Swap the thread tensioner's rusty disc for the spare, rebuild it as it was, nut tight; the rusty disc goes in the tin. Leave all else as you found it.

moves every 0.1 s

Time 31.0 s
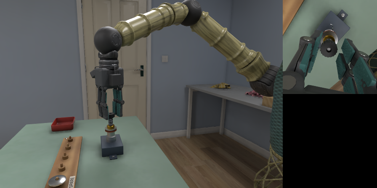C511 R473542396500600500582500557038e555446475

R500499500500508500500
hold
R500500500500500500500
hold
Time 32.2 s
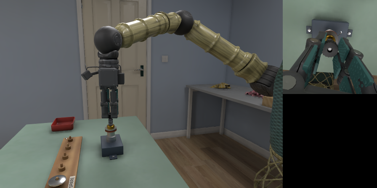C511 R473542396500600500486500599024e549456485

R501500500500445499500
R501500500501445499500
R501500500501445499500
R501500500501446499500
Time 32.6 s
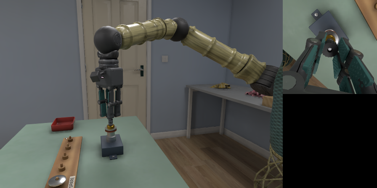C511 R473542396500600500417500556024e545463490

R501500500501447499500
R501500500500448499500
R501500500500447499500
R501500501500447500500
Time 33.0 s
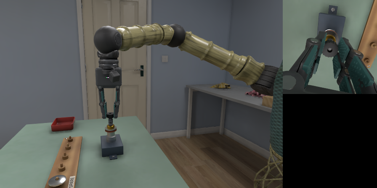C511 R473542396500600500400500490024e542470494

R501500500500447499500
R501500500501448499500
R501500500501448499500
R501500500501452499500
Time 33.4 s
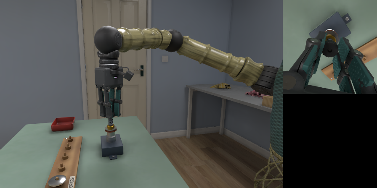C511 R473542396499600500444499417024e539476496

R501499500500460499514
R501499500501479499500
R501500500501500499500
R501500499500523500500
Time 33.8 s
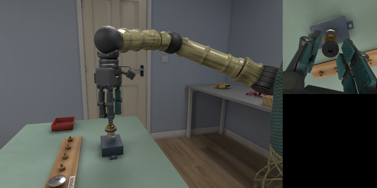C511 R473542396500600500461500408038e539478497

R500500500500541500500
R500499500500550500500
R500499499500552501500e506484494
R500500500500552501500
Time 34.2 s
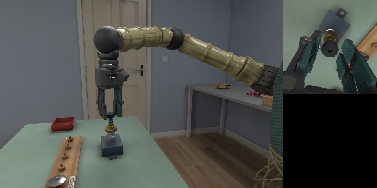C511 R473542396500600500409500459038e540473495

R501499500500553500500
R501500500500553500500
R500499500500552501500
R501499500500552501500
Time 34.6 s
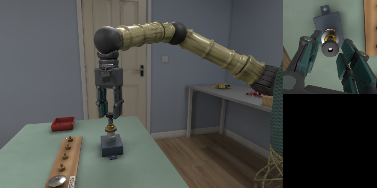C511 R473542396500600500407500536038e543467492

R500499500500552501500e509483491
R500500499500552500500
R501499499500554500500
R501499500500555501500
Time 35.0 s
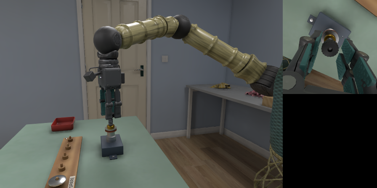C511 R473542396501600500462500592038e546460488

R500499500500555501500
R500500500500555501500e511480485
R500500499500555501500
R501499499500555501500
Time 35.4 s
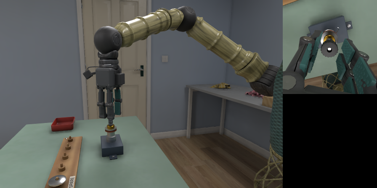C511 R473542396500600500543500590038e551452482

R501499500500555500500
R500499501500549500500
R500500500500534500500e509488485
R501500499500518501500
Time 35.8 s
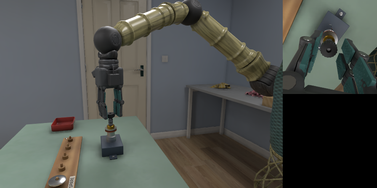C511 R473542396500600500586500551038e555446475

R501499499500508501500
R500499500500502500500
hold
hold
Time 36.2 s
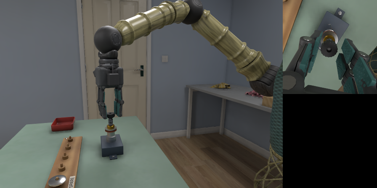C511 R473542396500600500589500545038e556445474

R501500500500490500477
R501500500500478500500
R500500500500464500500
R501500500501451499500
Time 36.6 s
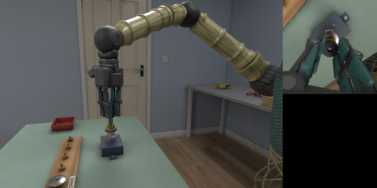C511 R473542396499600500564501577024e554447477

R501500500501446499500
R501499500500445499500
R501499500500445499500
R501499500500445499500
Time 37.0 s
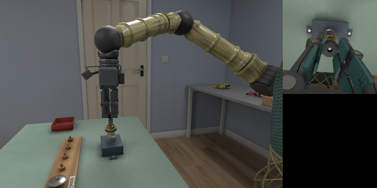C511 R473542396499600500486500599024e549456485

R501499500501445499500
R501499500501445499500e492516510
R501499500501446499500
R501498500501446499500
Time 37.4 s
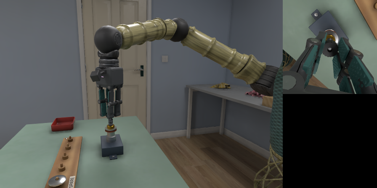C511 R473542396499600500418500557024e545463490

R501498500501447499500
R501498500500448499500
R501498500500448499500
R501498500501448499500
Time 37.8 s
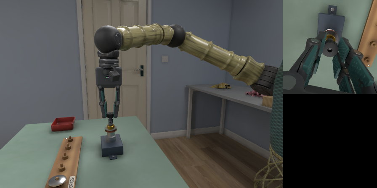C511 R473542396500600500402500482024e542470494

R501498500501447499500
R501499500500447499500
R500500500500455499500
R500500500500468500500
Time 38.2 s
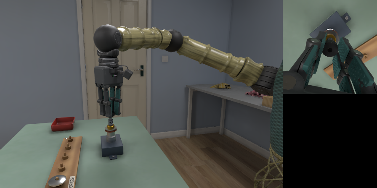C511 R473541396500600500438500422024e539476496

R501500500500481500500
hold
hold
R501499500
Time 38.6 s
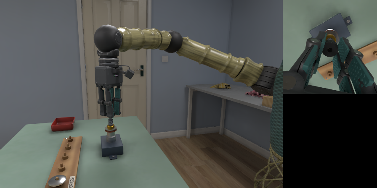C511 R473541396500600499447500415024e539477497

R501494500501505500500
R500489499501510500500
R499486497500514500500
R496488494500517500500
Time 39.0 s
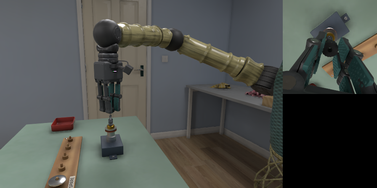C511 R473537396500600500436500423024e540475495

R489498487500519500500
R483508479500520501500
R478518472500519501500
R475524468500519501500
